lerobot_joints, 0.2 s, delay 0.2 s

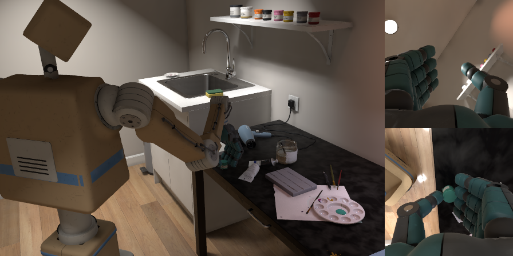R joints 37 23 75 21 -108 49, 603 -343 805, 4 -4 -100, 71 -70 5, 24, tips 0 -26 180, 43 24 183, 14 24 183, -14 23 183, -43 23 183. L joints 29 20 52 -14 91 88, 595 236 1091, 16 -55 82, 1 -83 -56, 55, tips 0 42 181, 43 -39 184, 14 -39 184, -14 -39 184, -43 -39 184. Torso joints 490. Camera -755 -709 1525, 87 33 -37, 33 -94 -5
{"right_j1.pos": 36.7, "right_j2.pos": 22.6, "right_j3.pos": 75.4, "right_j4.pos": 20.6, "right_j5.pos": -107.6, "right_j6.pos": 49.5, "right_grip.pos": 15, "right_thumb_x.pos": 0.0, "right_thumb_y.pos": -25.9, "right_thumb_z.pos": 179.6, "right_index_x.pos": 42.7, "right_index_y.pos": 23.5, "right_index_z.pos": 182.8, "right_middle_x.pos": 14.2, "right_middle_y.pos": 23.6, "right_middle_z.pos": 182.8, "right_ring_x.pos": -14.2, "right_ring_y.pos": 23.5, "right_ring_z.pos": 182.8, "right_little_x.pos": -42.7, "right_little_y.pos": 23.5, "right_little_z.pos": 182.8, "left_j1.pos": 29.2, "left_j2.pos": 20.3, "left_j3.pos": 52.5, "left_j4.pos": -13.7, "left_j5.pos": 90.6, "left_j6.pos": 87.8, "left_grip.pos": 35, "left_thumb_x.pos": 0.0, "left_thumb_y.pos": 42.3, "left_thumb_z.pos": 180.6, "left_index_x.pos": 42.7, "left_index_y.pos": -38.6, "left_index_z.pos": 183.8, "left_middle_x.pos": 14.2, "left_middle_y.pos": -38.6, "left_middle_z.pos": 183.8, "left_ring_x.pos": -14.2, "left_ring_y.pos": -38.6, "left_ring_z.pos": 183.8, "left_little_x.pos": -42.7, "left_little_y.pos": -38.6, "left_little_z.pos": 183.8, "t1.pos": 490.4}

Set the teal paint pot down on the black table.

{"right_j1.pos": 36.6, "right_j2.pos": 22.4, "right_j3.pos": 75.2, "right_j4.pos": 20.3, "right_j5.pos": -107.3, "right_j6.pos": 49.4, "right_grip.pos": 6, "right_thumb_x.pos": 0.0, "right_thumb_y.pos": -18.9, "right_thumb_z.pos": 177.6, "right_index_x.pos": 42.7, "right_index_y.pos": 20.2, "right_index_z.pos": 182.0, "right_middle_x.pos": 14.2, "right_middle_y.pos": 19.6, "right_middle_z.pos": 181.8, "right_ring_x.pos": -14.2, "right_ring_y.pos": 18.9, "right_ring_z.pos": 180.9, "right_little_x.pos": -42.7, "right_little_y.pos": 20.2, "right_little_z.pos": 182.0, "left_j1.pos": 29.2, "left_j2.pos": 20.3, "left_j3.pos": 52.5, "left_j4.pos": -13.7, "left_j5.pos": 90.6, "left_j6.pos": 87.8, "left_grip.pos": 35, "left_thumb_x.pos": 0.0, "left_thumb_y.pos": 42.6, "left_thumb_z.pos": 181.0, "left_index_x.pos": 42.7, "left_index_y.pos": -38.8, "left_index_z.pos": 183.8, "left_middle_x.pos": 14.2, "left_middle_y.pos": -38.8, "left_middle_z.pos": 183.8, "left_ring_x.pos": -14.2, "left_ring_y.pos": -38.8, "left_ring_z.pos": 183.8, "left_little_x.pos": -42.7, "left_little_y.pos": -38.8, "left_little_z.pos": 183.8, "t1.pos": 490.4}
